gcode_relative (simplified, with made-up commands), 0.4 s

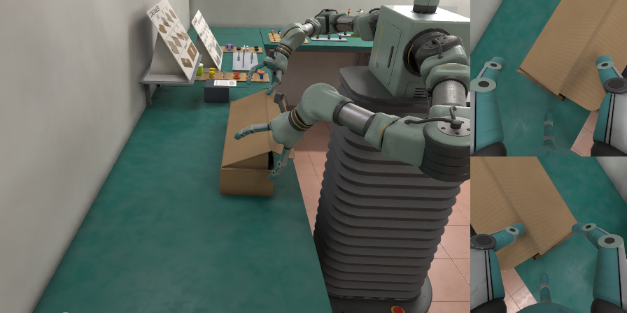R 460 -230 949, 48 43 -76, 56 -82 -11, 109, tips 0 -51 146, 43 25 146, -79 35 139. L 462 245 950, 48 -43 -76, -56 -82 11, 142, tips 0 87 144, 70 -40 147, -69 -40 147. Base. Camera 517 1128 1436, 2 -86 -50, -100 -4 2

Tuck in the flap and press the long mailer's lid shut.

T1 G91 G1 X-29.5 Y24.8 Z67.6 A-2.0 B16.8 C-22.3 S85.0
T1 M100 (middle) 15.7 -3.6 1.2
T2 G91 G1 X19.4 Y-24.9 Z68.3 A-4.6 B14.8 C10.6 S142.1
T2 M100 (thumb) 0.0 -1.4 0.8
M100 (base) 0.0 -0.2 0.0
